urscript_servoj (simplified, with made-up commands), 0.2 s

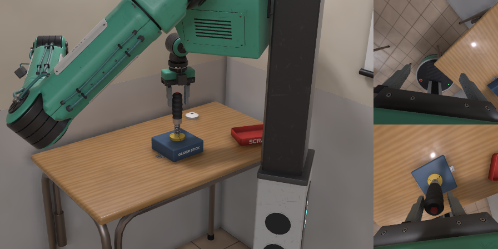R joints -3 70 -43 116 47 -62 -86, 319 -409 194, 0 0 -100, -77 -64 0, 51. L joints 42 27 -65 104 49 -97 65, 492 89 294, 0 0 -100, 0 -100 0, 110. Torso joints 916. Base. Camera -243 1207 869, 28 -87 -41, -95 -31 1
right: servoj([-0.0579, 1.2259, -0.7452, 2.0240, 0.8261, -1.0872, -1.4933])
right: rq_move(137)
left: servoj([0.7246, 0.4731, -1.1403, 1.8157, 0.8488, -1.7008, 1.1261])
left: rq_move(0)
set_torso([0.916])
set_base([0.000, 0.000, 0.0000])

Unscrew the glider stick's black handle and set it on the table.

right: servoj([-0.0859, 1.2141, -0.7079, 2.0231, 0.8242, -1.0979, -1.2945])
left: servoj([0.7246, 0.4735, -1.1402, 1.8170, 0.8488, -1.7012, 1.1269])
set_base([0.000, 0.000, 0.0005])
